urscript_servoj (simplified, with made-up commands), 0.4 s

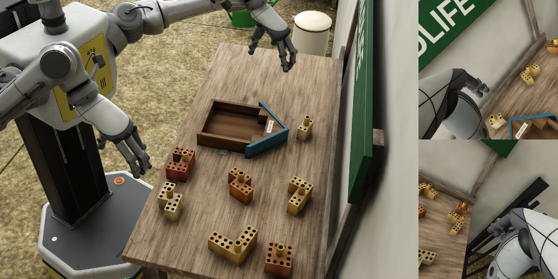R joints 88 77 -43 114 -94 97 -123, 514 -224 312, 0 0 -100, 100 0 0, 104, tips 9 -10 133, 25 112 135, 7 113 135, -11 113 131. L joints 66 73 -26 125 78 -101 61, 579 294 295, -1 -1 -100, -100 1 1, 104, tips 9 10 133, 26 -112 135, 6 -113 135, -11 -44 71. Torso joints 619. Camera 1049 -650 994, -42 58 -70, 82 58 -1
right: servoj([1.5333, 1.3377, -0.7542, 1.9884, -1.6449, 1.6962, -2.1499])
right: rq_move(0)
right: set_thumb([0.009, -0.010, 0.133])
right: set_index([0.025, 0.112, 0.135])
right: set_middle([0.007, 0.113, 0.135])
right: set_ring([-0.011, 0.113, 0.131])
left: servoj([1.1583, 1.2716, -0.4574, 2.1899, 1.3645, -1.7597, 1.0591])
left: rq_move(0)
left: set_thumb([0.009, 0.010, 0.133])
left: set_index([0.026, -0.112, 0.135])
left: set_middle([0.006, -0.113, 0.135])
left: set_ring([-0.011, -0.044, 0.071])
set_torso([0.619])

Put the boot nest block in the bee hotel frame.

right: servoj([1.5336, 1.3382, -0.7536, 1.9876, -1.6439, 1.6965, -2.1507])
left: servoj([1.2569, 1.0178, -0.6832, 1.8595, 1.2131, -1.5821, 0.9555])
left: set_ring([-0.011, -0.043, 0.072])
